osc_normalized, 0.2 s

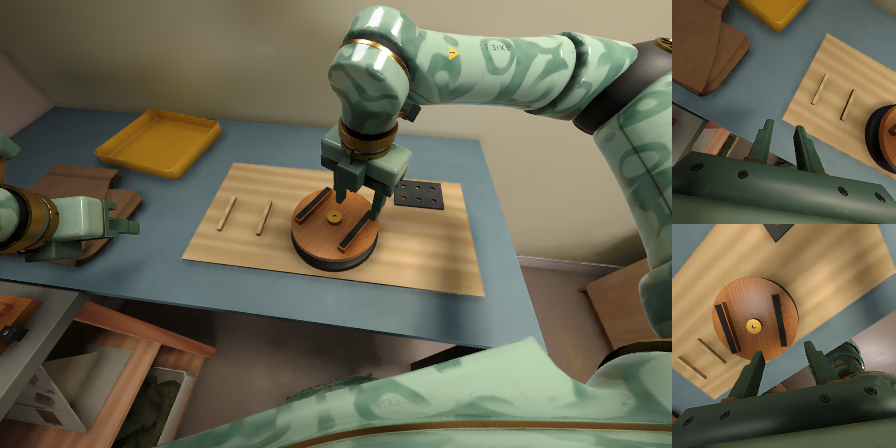R 406 -113 184, 2 0 -100, -72 -69 -2, 55. L 451 272 175, 49 -4 -87, -9 -100 0, 29. Camera 161 -17 501, 55 -13 -82, -23 -97 0

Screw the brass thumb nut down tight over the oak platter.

[-0.007, 0.000, 0.011, 0.000, 0.000, 0.000, 0.00, 0.000, 0.000, 0.000, 0.000, 0.000, 0.000, 0.48]
